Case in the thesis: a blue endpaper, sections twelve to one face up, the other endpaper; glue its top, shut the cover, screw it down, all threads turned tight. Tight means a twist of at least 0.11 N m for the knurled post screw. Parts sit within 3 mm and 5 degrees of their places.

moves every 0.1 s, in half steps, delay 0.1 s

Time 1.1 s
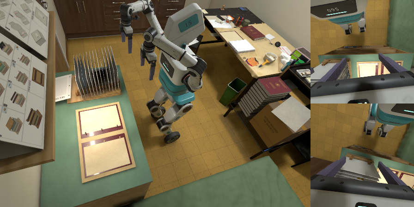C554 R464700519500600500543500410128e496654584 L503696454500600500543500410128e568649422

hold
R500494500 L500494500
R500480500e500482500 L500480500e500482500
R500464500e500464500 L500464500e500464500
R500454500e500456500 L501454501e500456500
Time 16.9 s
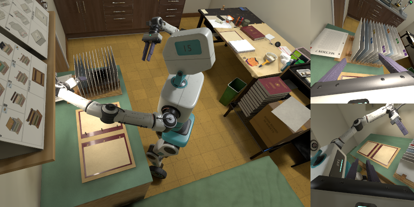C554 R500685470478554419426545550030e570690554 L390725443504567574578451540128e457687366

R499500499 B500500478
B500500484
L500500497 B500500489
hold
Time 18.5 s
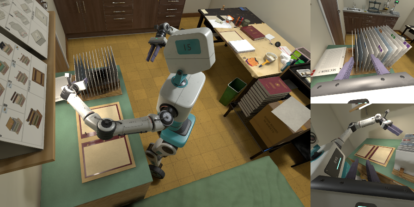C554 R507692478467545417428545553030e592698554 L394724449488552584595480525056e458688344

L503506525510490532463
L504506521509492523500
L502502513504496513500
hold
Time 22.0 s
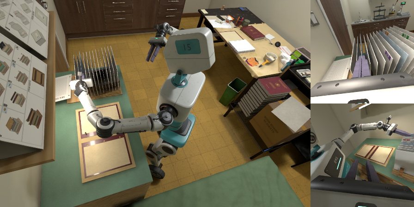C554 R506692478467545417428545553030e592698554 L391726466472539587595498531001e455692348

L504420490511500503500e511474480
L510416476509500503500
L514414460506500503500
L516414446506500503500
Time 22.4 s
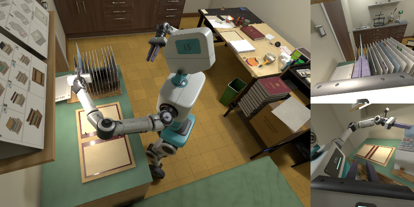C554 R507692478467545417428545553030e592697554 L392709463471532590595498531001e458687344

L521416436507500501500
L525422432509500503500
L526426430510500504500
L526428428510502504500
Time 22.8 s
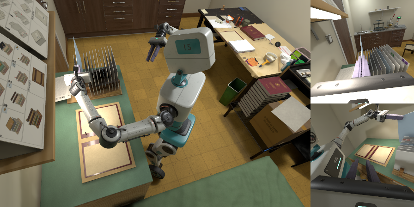C554 R507692478467545417428545553030e592697554 L397691449470527591595499532001e464683332

L526428425513502504500
L529432425514502503500
L542442429510504498500
L559454437506508494500
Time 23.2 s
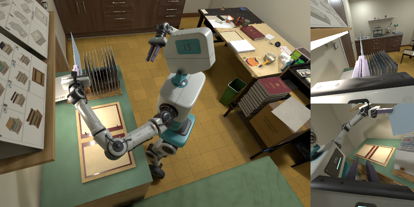C554 R506692478467545417428545553030e592697554 L403676432471519594595498530001e472686319

L579468446503516489500
L594482455500522483500e535514467
L604496465500526480500e529516473
L609506472500532480500e525520477
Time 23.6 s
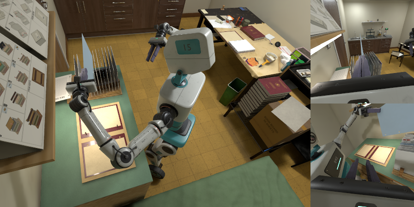C554 R507693478467545417428545553030e592698554 L421670420484520597598488518001e480690311

L613518479497538480500
L613528485496540482500
L607540490491544483500
L600554498489546483500
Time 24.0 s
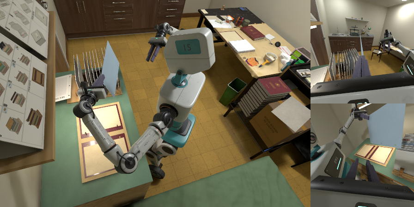C554 R507692478467545417428545553030e592698554 L445675415514523596596474492001e485694306

L588568505486546486500
R500502500 L574578511484548487500
L561584518486546486500e461480534
L551586525487542487500
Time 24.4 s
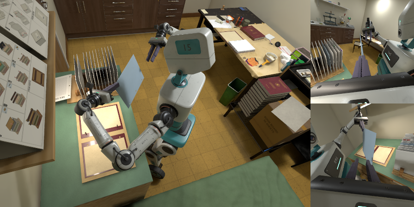C554 R507693477467545417428545553030e592698554 L463690416549530582585462463001e481694309

L540572525493534490500
L528554520496524493500
L514528508499512496500
L504508501499504499500
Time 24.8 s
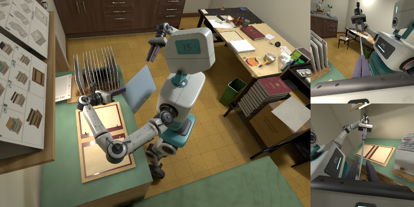C554 R506693478467545417428545553030e592698554 L471704421568530566571454447001e473691317

hold
hold
B500500501
B500500509
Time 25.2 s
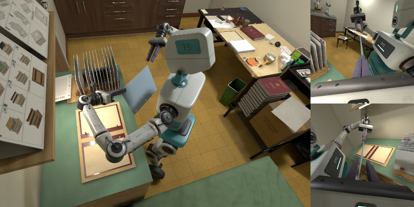C554 R507693478467545417428545553030e592698554 L471704421569530566571454447001e472691318

B501500523
B502500538
B503500552
R499500499 B504500562
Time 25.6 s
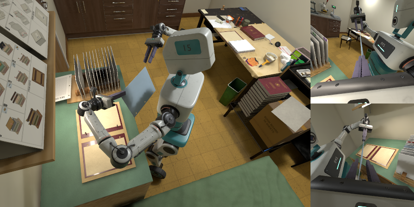C554 R501693473474545415424545547030e583698556 L471704413563530572575454453001e478691312

L500500497 B504500567
R499500499 B503500568
B503501565
B503501558
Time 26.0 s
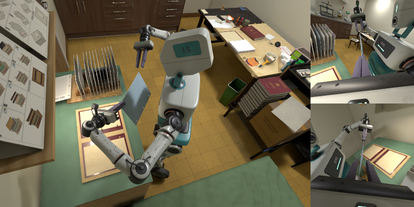C554 R490693458492545411416545530030e554698556 L473704394547530583583454470001e500691297

B503500548
L500500503 B502500534
B501500518
hold
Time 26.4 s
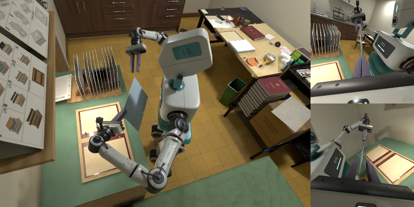C554 R484693448504545411413545519030e532698553 L475704382536530588587454481001e517691289

R503500503 L500498503
hold
R500500500
hold
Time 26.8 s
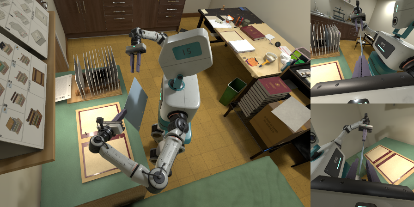C554 R484693448504545411413545519030e531698553 L476704382536530588587454481001e518691288

hold
L500500500
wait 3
L500500500
hold
hold
R501508484
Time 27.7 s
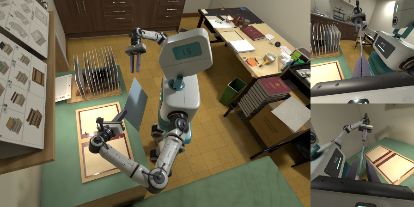C554 R484693448504545411413545519030e531698553 L475704382536530588587454481001e518691288

R501518467499500499500
R502526452
R504528445
R502526452
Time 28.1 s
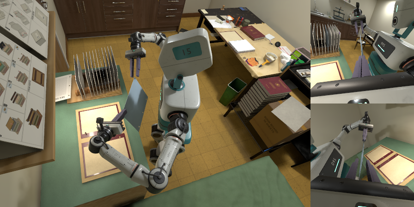C554 R485697440504545411413546519030e528698552 L475704382536530588587454481001e518691288

R502518463
R500510480
R500504494
hold
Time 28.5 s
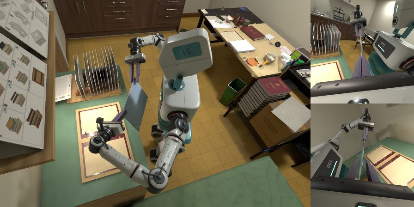C554 R485700433504545411413546519030e523699550 L475704382536530588587454481001e518691288

R500500500500502500492
R500500500
R500500500500500500500
hold
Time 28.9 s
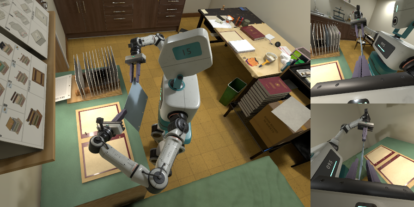C554 R485700433503544410413546520030e523699550 L475704382536530588587454481001e518691288

hold
R500500500500500500492
hold
R500500500500500500494
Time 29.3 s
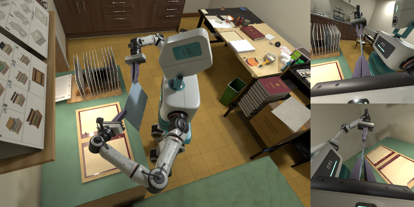C554 R485700433504544410413546519014e523699550 L475704382536530588587454481001e518691288

hold
R500500500500500500497
hold
hold
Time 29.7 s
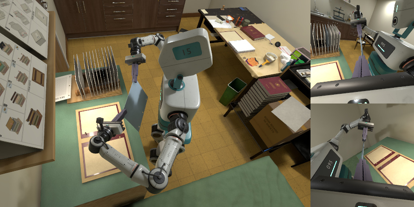C554 R485700433504544410413546519001e523699550 L475704382536530588587454481001e518691288

hold
hold
L500500500501500501529
hold
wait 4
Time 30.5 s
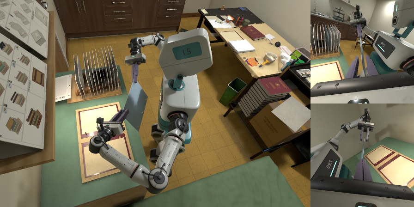C554 R485700433504545411413546519001e523699550 L475704382535530588587455481029e518691288

L496496487
L486488463
R500498500 L475480437
L470474420
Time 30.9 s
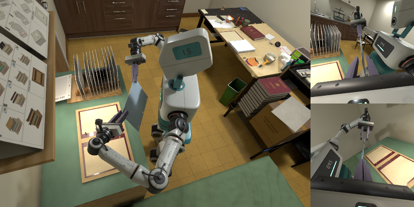C554 R485700433504545411413546519001e523699550 L474703378535530589587455481029e518691288

R490508499499506499500 L468506435492498509500
R470524496496518499500 L471564475482494524500
R452538495493530499500 L467602502475490531500e515504493
R439546496489540497500 L455610506472484531500
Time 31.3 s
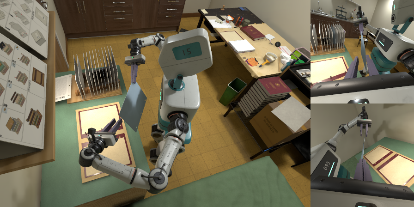C554 R482703433498544410415547524001e525699551 L467706366530538587591461485029e519692288

R435548498484544496500 L442604502471482530500
R438544501479542493500 L434600499473480527500
R443536503473538490500 L429596498476478527540
R449532506469536489500 L428594496478478526540
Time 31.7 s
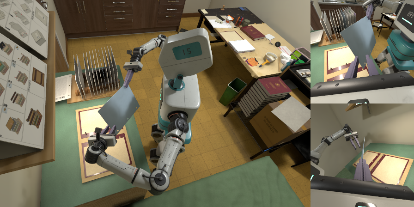C554 R468713432471533410427553543001e531703553 L455730367509560580598481503029e520693287

R458528506470528488500 L433580496482482524540e496502501
R469522506474520489500 L446560498486486520540
R476518507482514490497 L458548498490488516540
R482514502480512492500e490486499 L462546499492488514540
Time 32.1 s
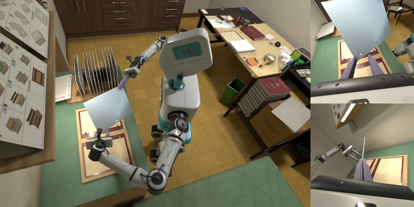C554 R459720434454518413442568545002e534706554 L441747367487570571598501517057e518694288

R475528503476516488500e482476496 L460546500493488516540e494500503
R466544512470520482500e476498493 L459546502493490516540e492506503
R461566517469522475500 L470534502494492511540
R462582516467520471500 L487514502497496506527
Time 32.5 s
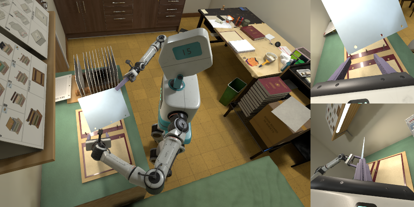C554 R453726436444507417455581537001e531704553 L433757367474571565596513525101e516695289

R466592514471518472500
R473598513476516473500
R479600510480516475500
R485602507483514475500e469544475
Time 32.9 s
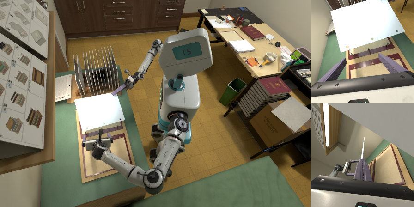C554 R446745439434502425477595522001e524713550 L431759367471571564595516526128e516696289

R492590503487510479500e473538476
R494570500490508485500e480532480
R497544500494506489500e489518489
R500518500
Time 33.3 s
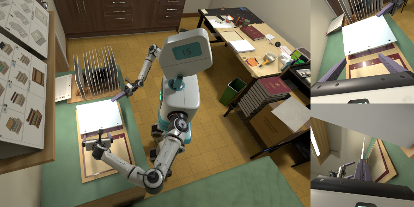C554 R443765440428504431494599512001e518722545 L431759367471571564595516526128e516696289

R500502500500500500500
hold
hold
R500504503
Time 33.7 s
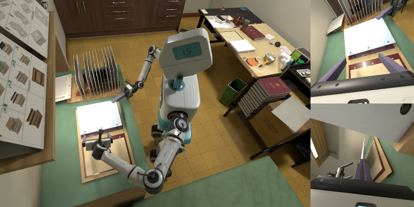C554 R443767440428505431496599512001e517723544 L431759367471571564595516526128e516696289

R500510503
R500512503
R501508501
R500506500
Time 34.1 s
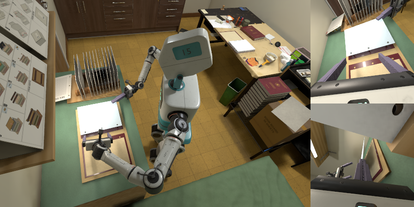C554 R443769440428505431496599512001e517724544 L431759367471571564595516526128e516696289

R500506500
R499506501
hold
R499504501
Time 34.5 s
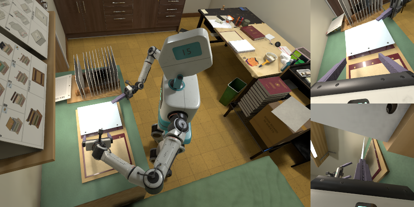C554 R443770440428505431496599511001e517724544 L431759367471571564595516526128e516696289

hold
R500502500
R501502499
hold
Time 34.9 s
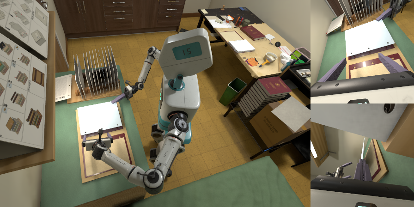C554 R443771440428505431496599511001e517725543 L431759367471571564595516526128e516696289

R501498501
R501500501
R500502500
R500504500
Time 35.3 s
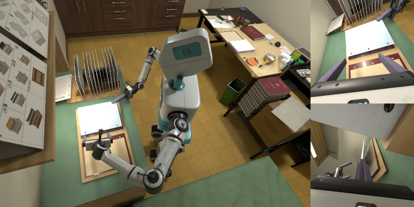C554 R443771440427505431496599512001e517725543 L431759367471571564595516526128e516696289

hold
R500500500501500501500
hold
hold
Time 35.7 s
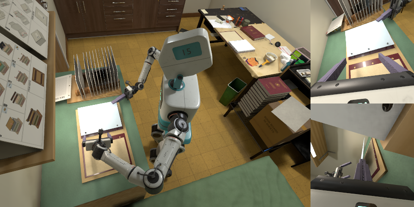C554 R443771440427506431496599512001e517725543 L431759367471571564595516526128e516696289

R500500500501500501500
R501504499511500506500
R503506494520500508540
R501504496514500506540
R500500500506500503540
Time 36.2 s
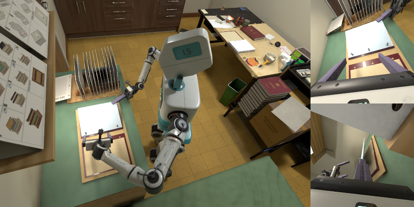C554 R443772440427509432493598521001e517725543 L431759367471571564595516526128e516696289

R500500500501500501540
R500500500500500500540
R500500500500498500540
R500500500500500500530
